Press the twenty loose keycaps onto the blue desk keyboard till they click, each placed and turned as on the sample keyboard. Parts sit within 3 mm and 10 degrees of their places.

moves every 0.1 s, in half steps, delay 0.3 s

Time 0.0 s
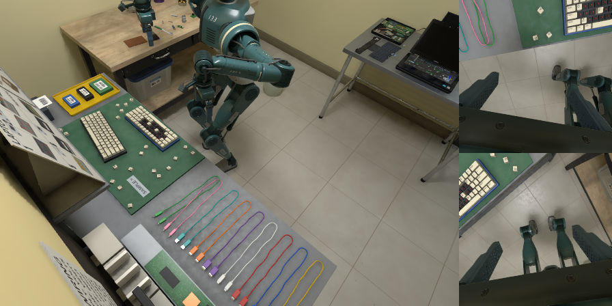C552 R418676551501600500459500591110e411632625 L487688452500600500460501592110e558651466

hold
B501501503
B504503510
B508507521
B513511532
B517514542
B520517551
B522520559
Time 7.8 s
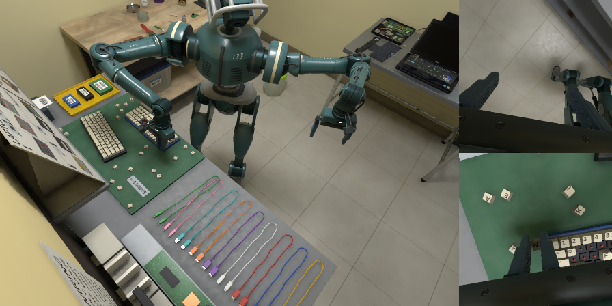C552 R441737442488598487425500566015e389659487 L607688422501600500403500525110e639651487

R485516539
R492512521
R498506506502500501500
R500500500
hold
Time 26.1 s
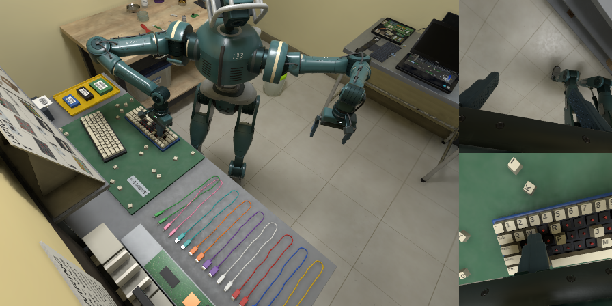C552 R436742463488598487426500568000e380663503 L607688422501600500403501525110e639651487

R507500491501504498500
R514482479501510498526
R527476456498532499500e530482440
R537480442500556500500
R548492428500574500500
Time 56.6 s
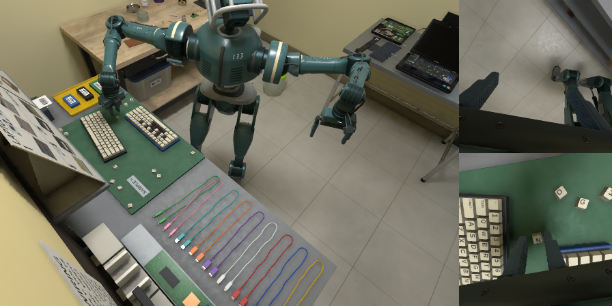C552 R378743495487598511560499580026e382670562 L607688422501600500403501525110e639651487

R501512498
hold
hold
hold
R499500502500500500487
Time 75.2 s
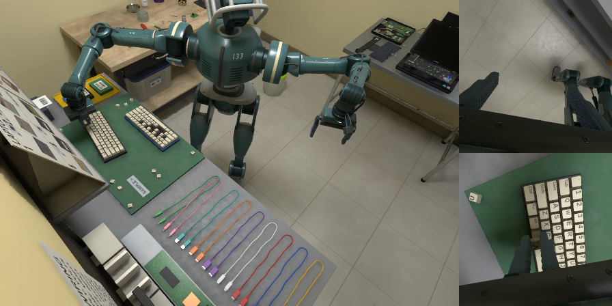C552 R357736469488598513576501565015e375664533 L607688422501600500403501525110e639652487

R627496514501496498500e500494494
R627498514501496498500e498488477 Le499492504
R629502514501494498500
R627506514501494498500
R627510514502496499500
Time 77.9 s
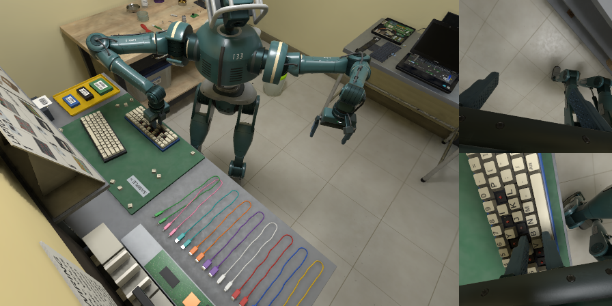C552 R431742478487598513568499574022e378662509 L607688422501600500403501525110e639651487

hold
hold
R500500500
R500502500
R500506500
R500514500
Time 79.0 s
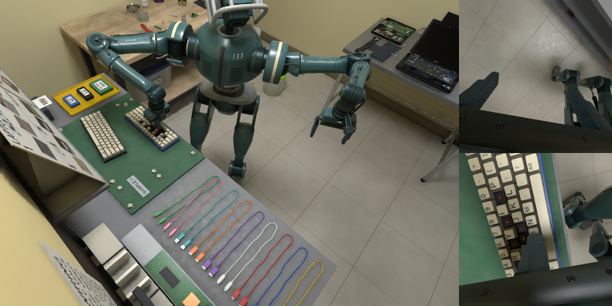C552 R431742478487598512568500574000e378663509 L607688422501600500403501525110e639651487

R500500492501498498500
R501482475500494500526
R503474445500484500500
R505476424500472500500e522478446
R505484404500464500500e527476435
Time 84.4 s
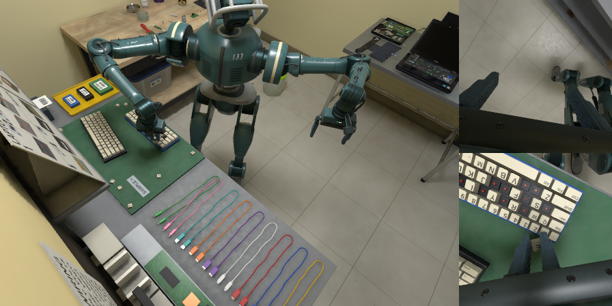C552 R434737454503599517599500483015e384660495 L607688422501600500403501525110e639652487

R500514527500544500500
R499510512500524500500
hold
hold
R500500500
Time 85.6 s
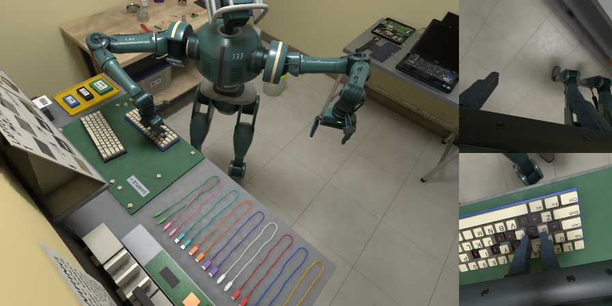C552 R434741465512598513573500432015e378662510 L607688422501600500403501525110e639651487

R500500500498500499506
hold
hold
hold
hold
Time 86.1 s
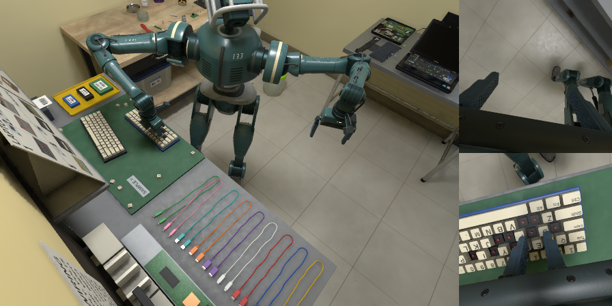C552 R434742466512598513573500432023e378663510 L607688422501600500403501525110e639651487

R500494500502500499500
R500490500502500499479
hold
R500498500
hold
hold
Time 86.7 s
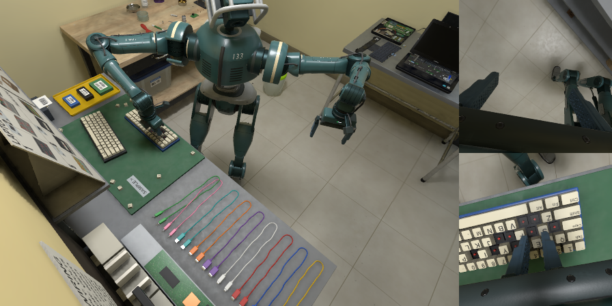C552 R434741465513598514573500432015e378663510 L607688422501600500403501525110e639651487

hold
R500502500
R500508500
R500514500
R500518500
R500520500
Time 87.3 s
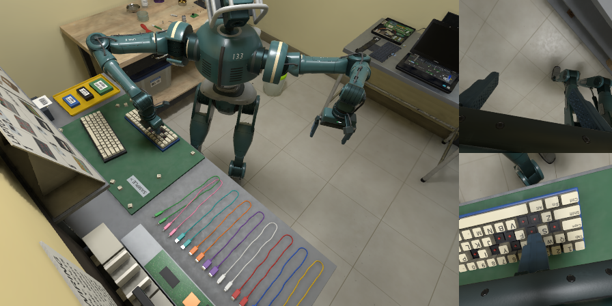C552 R434741465513598514573500432000e378662510 L607688422501600500403501525110e639651487

R499520502
hold
hold
hold
R491500508501502498500
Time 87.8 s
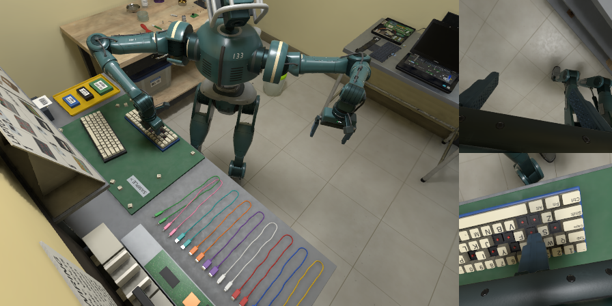C552 R434743465512598513574500432000e378663509 L607688422500600500403501525110e639651487

R480480517501506498526
R458472536500518500500
R439472553500530500500
R422484567502538501500
R414490573502542501500
R413494577500544500500
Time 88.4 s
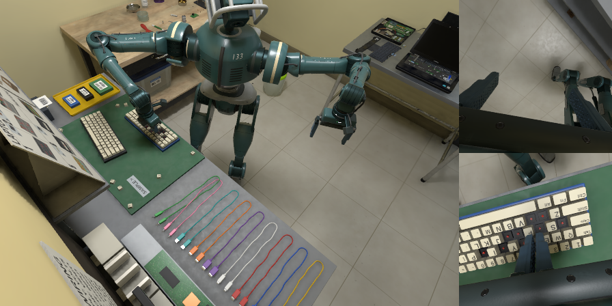C552 R429739469514598513569500428009e376663517 L607688422501600500403501525110e639651487

R413498577500544500500e538534644
R411502578502544501500e548538628
R411506576502544501500e555534614
R411508576501544502500e556526593
R411512576501544502500e555518578
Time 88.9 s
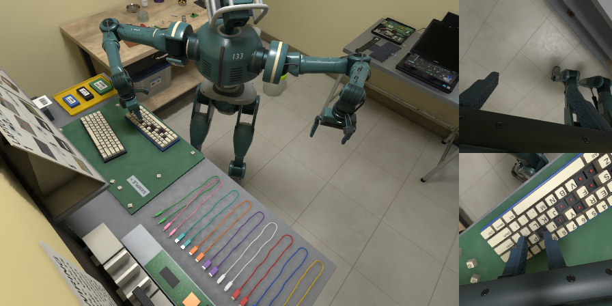C552 R408737488518598507538499408026e380670556 L607688422500600500403500525110e639651487

R417516572502542501500e547516559
R425520564502538501500
R445522547500530500500
R464522529500520500500
R482516513499510502500
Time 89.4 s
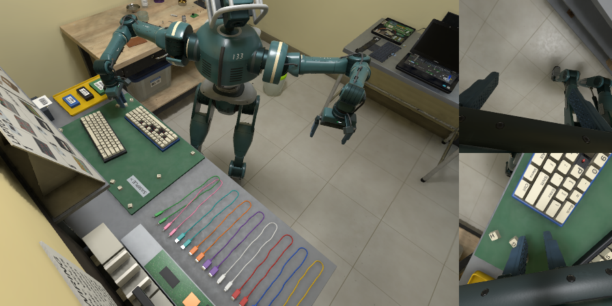C552 R385739507519598500499500400026e394677579 L607688422501600500403501525110e639651487

R494506505501504502500
hold
hold
R499512498
R499522498498502499500
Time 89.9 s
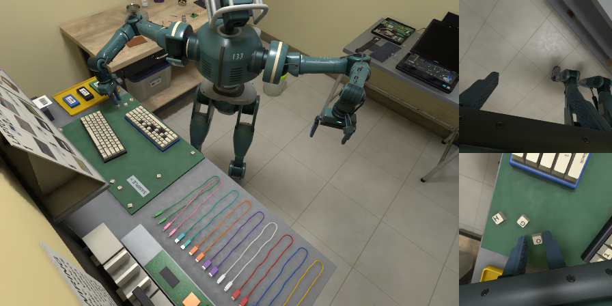C552 R376743514518598497482500402026e398677583 L607688422501600500403501525110e639651487

R501524498e501508498
R500520500e501508498
R500516500e499504498
R500510500
R500504500
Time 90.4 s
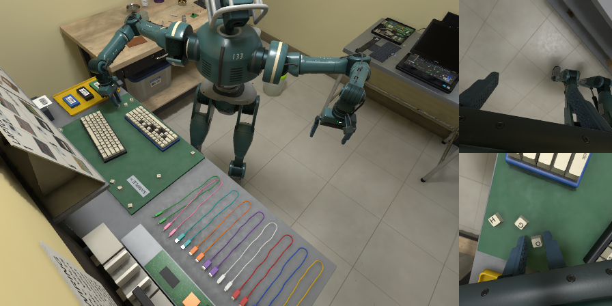C552 R376746514518598497482500402026e397678583 L607688422501600500403501525110e639651487

hold
hold
R500500500500500500487
hold
hold
R500500500500500500495
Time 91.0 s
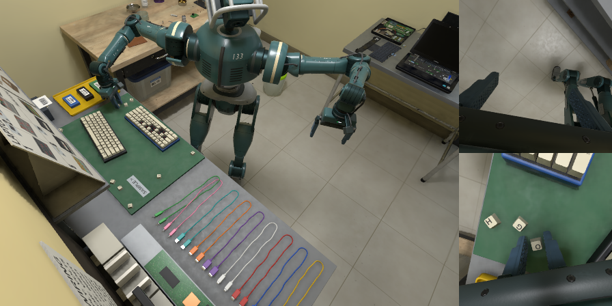C552 R376749514518598496481500402026e397678583 L607688422501600500403501525110e639651487

hold
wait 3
R503484497500496500500
R511468491500492500500
R530456475502474501500
R549454460502456501500e476492474
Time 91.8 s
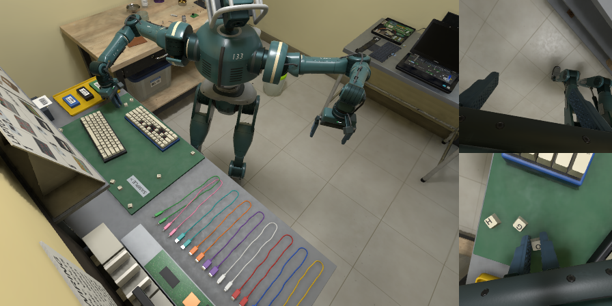C552 R376749514518598496482500402015e397678583 L607688422501600500403501525110e639651487

R569460443500442500500e464492458
R580470433500438500500e453486441
R588482427500434500500e445484424
R589490428501434498500
R584498431499438498500
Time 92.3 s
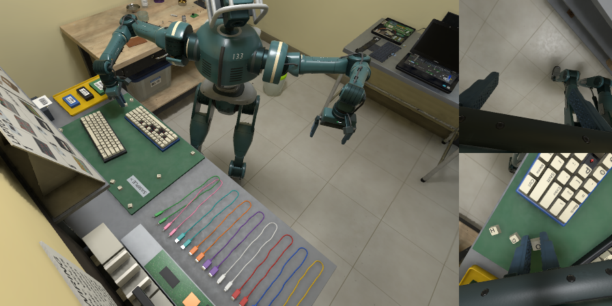C552 R388738504518598503516500401015e392676578 L607688422501600500403501525110e639651487

R576506439499444498500
R557514454498456499500
R538518469500468500500
R517512484500484500500
hold
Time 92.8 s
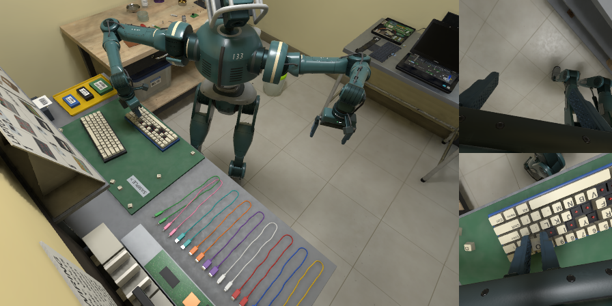C552 R410737487514598512566500425015e379669553 L607688422501600500403501525110e639651487

R500500500498500499500
hold
R500502500
R498508499
R498514499
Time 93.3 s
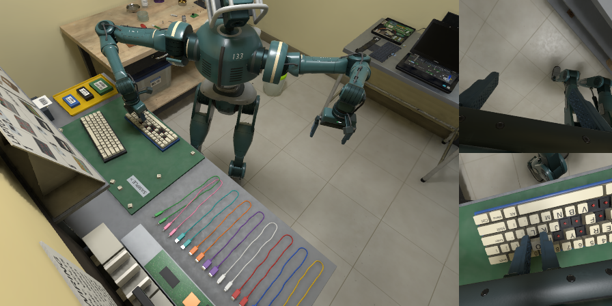C552 R413739485512598513573500432015e376667544 L607688422501600500403501525110e639651487

R498514499
R500510500
R500506500
R500502500498500499510
R500500500498500499506
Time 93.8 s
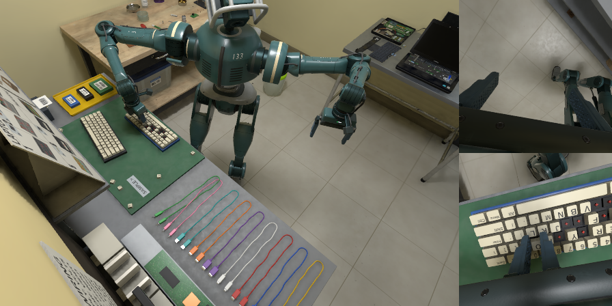C552 R413742484513598513573500432015e376667543 L607688422501600500403501525110e639651487

R500500500
hold
hold
hold
R500494500502500501500
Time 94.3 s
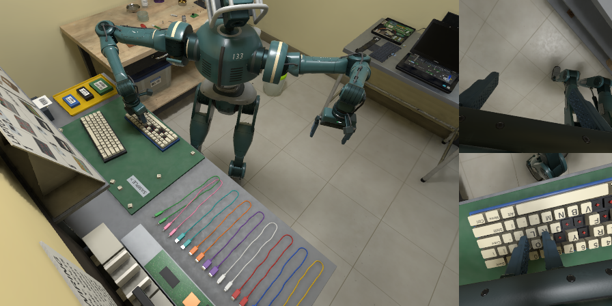C552 R413742485513598513573499432021e376668544 L607688422501600500403501525110e639651487

R499490502502500501479
hold
hold
R502500501
hold
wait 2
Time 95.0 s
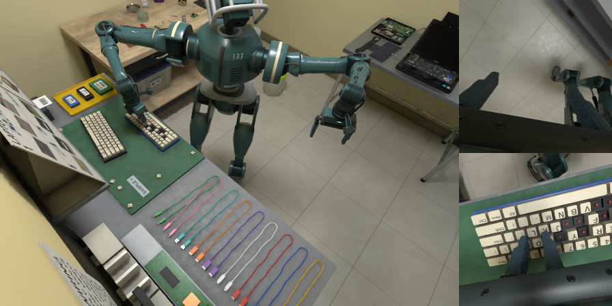C552 R413741485512598513573500432021e376668544 L607688422501600500403501525110e639651487

hold
hold
R500506500
R500514500
R498518499
R498520499
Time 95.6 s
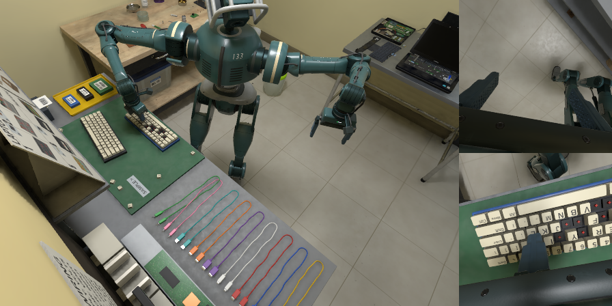C552 R413741485512598513573500432000e376667544 L607688422501600500403501525110e639651487

hold
hold
hold
R490498512
R480482526500506500526
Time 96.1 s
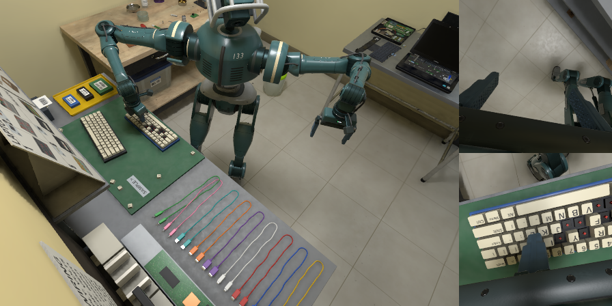C552 R413743485512598513574500432000e376667543 L607688422500600500403500525110e639651487

R461474549500514500500
R445478569500522500500e540528614
R431490586500530500500e558534625
R425502595500534500500e571532622
R427510595502532501500e571522602
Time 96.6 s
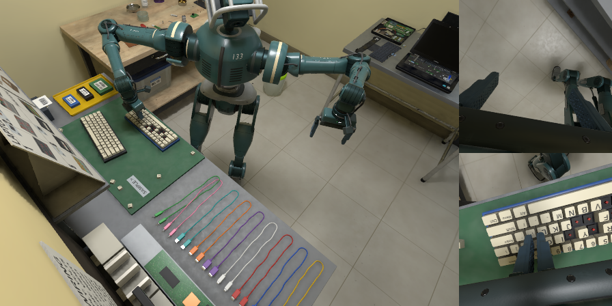C552 R410740488513598513572500430007e379669553 L607688422501600500403501525110e639651487

R433514587502528499500e561512576
R448520564502524501500e542504548
R465522542502516501500e525500528
R482516520500508500500e511500512
Re503500503
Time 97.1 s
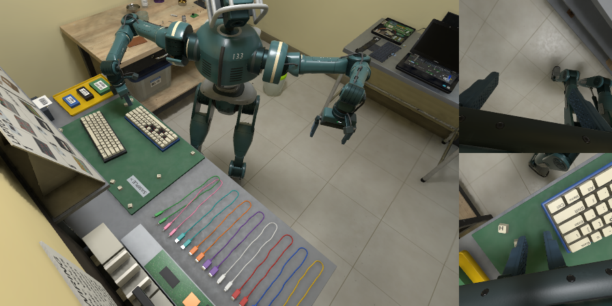C552 R391740513516598509548500412026e395676581 L607688422500600500403500525110e639651487

hold
hold
R502512499
R502522499499500502500
R502526499
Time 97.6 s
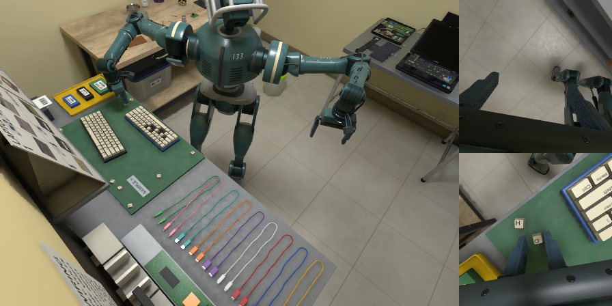C552 R386743518517598507541500409026e399676585 L607688422501600500403501525110e639651487

R502522501
R500516500
R498510499
hold
hold
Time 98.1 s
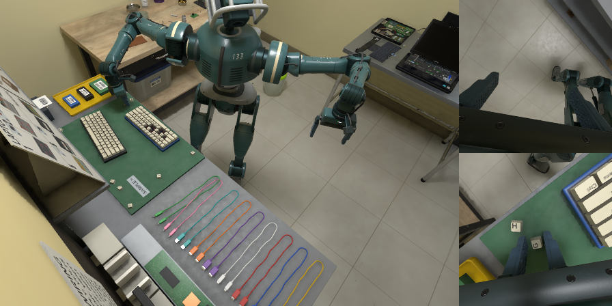C552 R386748518516598507541500409026e398676584 L607688422501600500403501525110e639651487

R500500500502500501487
hold
hold
hold
R502500501498500499495
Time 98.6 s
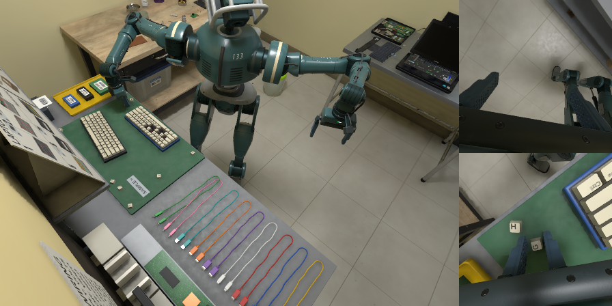C552 R386749518516598507541500409025e398676584 L607688422501600500403501525110e639651487

hold
R500500500500500500500
hold
hold
hold
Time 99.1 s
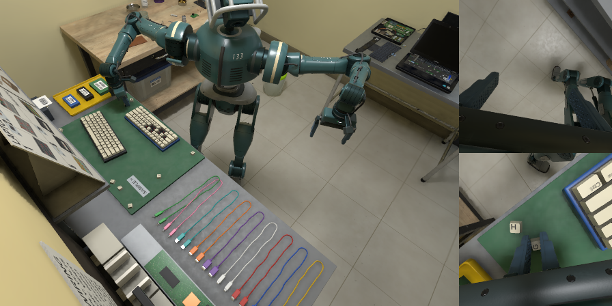C552 R386749518516598507541500409015e398676584 L607688422501600500403501525110e639651487

R503486497500496500500e502506501
R509470490500488500500e499504498
R524460476500466500500e485498485
R536458462500442500500e470490468
R548462447500424500500e455488447
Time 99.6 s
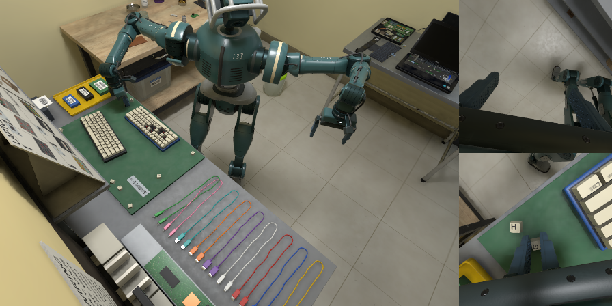C552 R386748518516598508542500409015e398676584 L607688422501600500403501525110e639651487

R558470437500416500500
R563478433500414500500
R564484431501414498500
R564488431501414498500
R564492431501414498500
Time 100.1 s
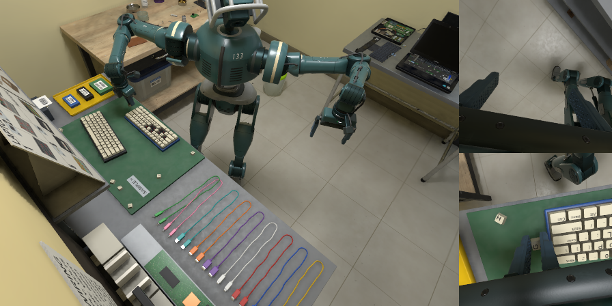C552 R396738507509598515582501443015e389674574 L607688422501600500403501525110e639651487

R566498431498412499500
R566502431499414498500
R561506434501418498500e494478369
R555510441500426500500e503478380
R540514455500442500500e510488409
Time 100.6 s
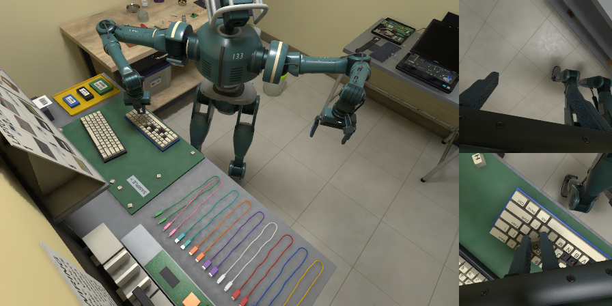C552 R413736489496598518598500520015e376667542 L607688422501600500403501525110e639651487

R527518472500460500500e508496442
R512512487499480498500
hold
R500500500500500500500
hold
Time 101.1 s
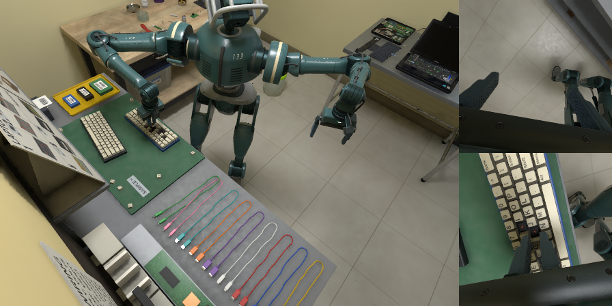C552 R426739476487598514570499571015e377663515 L607688422501600500403501525110e639651487

hold
R498510501
R498518501
R498516501
R500510500
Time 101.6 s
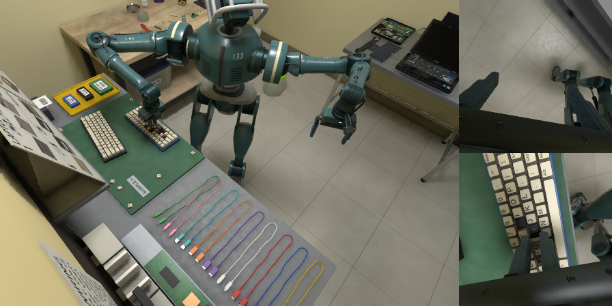C552 R426739476487598513568499573015e377663514 L607688422501600500403501525110e639651487

R500506500
R500504500500500500510
R500500500500500500507
hold
hold
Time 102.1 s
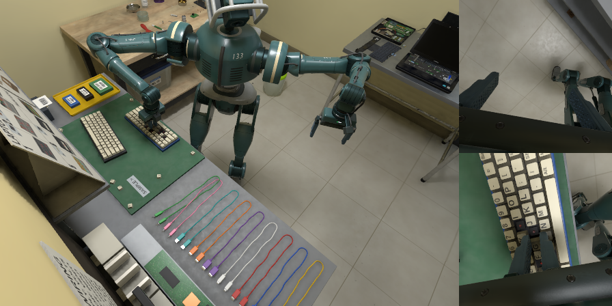C552 R426743476487598513568499573015e377664513 L607688422501600500403501525110e639651487

hold
hold
R499494498
R499490498500500500478
R500492500
hold
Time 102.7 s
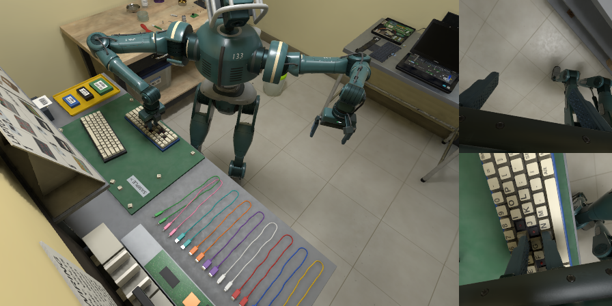C552 R426742476487598513568499573022e377664513 L607688422501600500403501525110e639651487

R500500500
hold
R500506500
R500514500
R500520500
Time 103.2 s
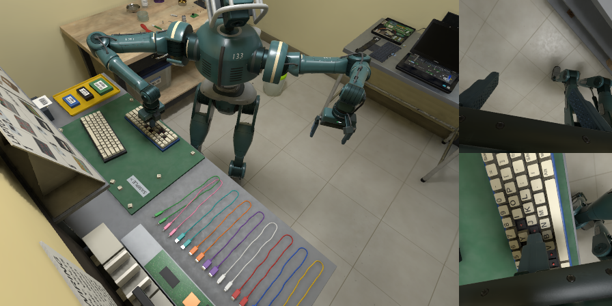C552 R426741476487598513568499573000e377664514 L607688422501600500403501525110e639651487

R500520500
hold
R498520499
hold
hold
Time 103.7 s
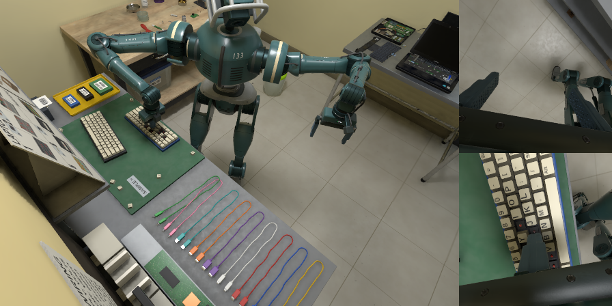C552 R426743476487598512568500573000e377665513 L607688422500600500403500525110e639651487

R501498488500498500500
R506480471500494500526
R513472439498482499500
R517474418498470499500e524478430
R521484398500460500500e533478414
R522492386500456500500e543484408
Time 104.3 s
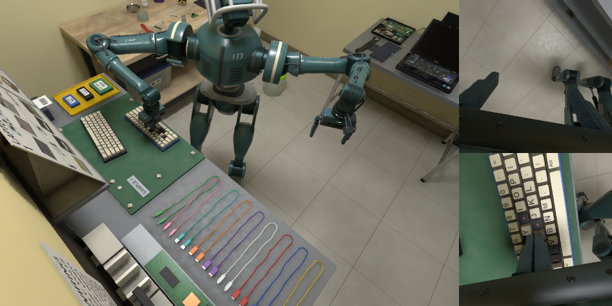C552 R427740472487598512565499576006e378664511 L607688422501600500403501525110e639651487

R526496381500454500500
R524500380500454500500
R524506382500456500500
R524510382498456499500
R523514390498456499500
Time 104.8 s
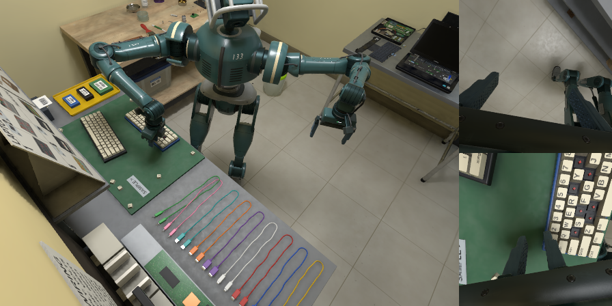C552 R433737444484598507533499594026e387660490 L607688422501600500403501525110e639652487

R521516400498460499500
R515522425498470499500
R508524450498478499500
R502516478499488502500
hold
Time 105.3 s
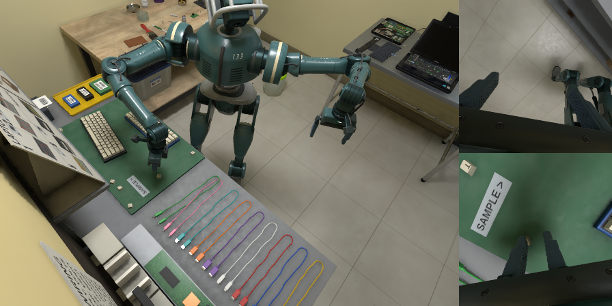C552 R439741415483599500496499600026e402663472 L607688422501600500403501525110e639652487

R500502500
hold
hold
hold
hold
hold
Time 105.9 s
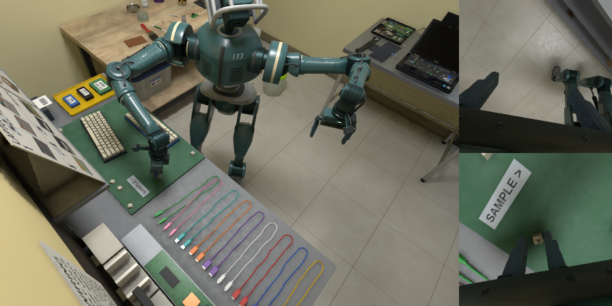C552 R440744411482598499489499599026e406666468 L607688422501600500403501525110e639652487

hold
R498510501499498498500
R498522501499496498500
R499526502
R502522501
R500516500
R500512500
hold
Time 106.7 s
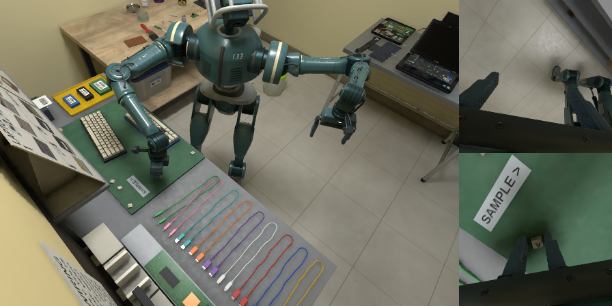C552 R439747411483599498487500599026e405667469 L607688422501600500403501525110e639652487

hold
R498498499500500500487
hold
hold
R500500500500500500495
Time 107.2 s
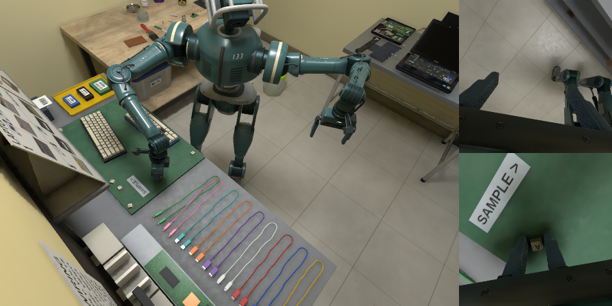C552 R439750411483599498487500599024e406669468 L607688422501600500403501525110e639652487

hold
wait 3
R501486504500504500500
R501472511500514500500
R503462526500538500500e492474506
R505464541500562500500e489472509
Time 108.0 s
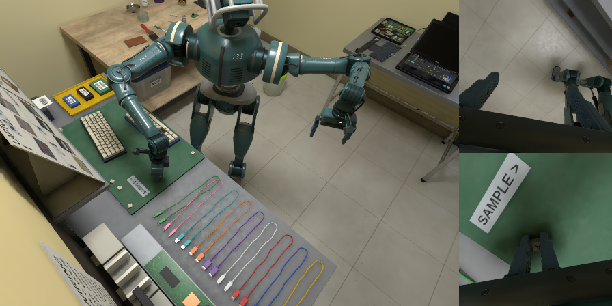C552 R439749411483599498487500599015e406669468 L607688422501600500403501525110e639652487

R503468553500580500500
R505474564502590501500
R505478568502594501500
R505482570500594500500
R506486573500594500500
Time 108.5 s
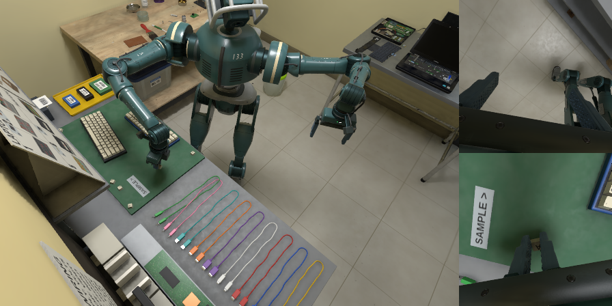C552 R440741419484599504527500596015e403663471 L607688422501600500403501525110e639652487

R506490573501594498500
R506494573502594499500e462494545
R506498573502594499500e463494548
R506500573502594501500
R504504572500594500500
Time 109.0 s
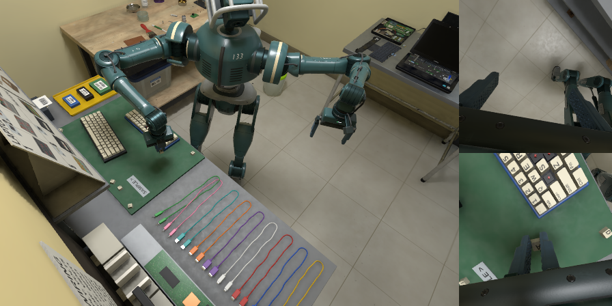C552 R441736439494599516594500535015e394662480 L607688422501600500403500525110e639652487

R505506568500590500500
R505510562502580501500
R504514545502564499500
R502516528501546498500
R501510513500524500500
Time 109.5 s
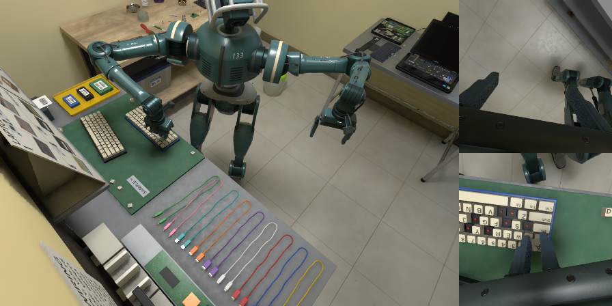C552 R443737458508598516589500455015e384662495 L607688422501600500403501525110e639651487

hold
R500500500
hold
R500502500
R499508502
R498516501
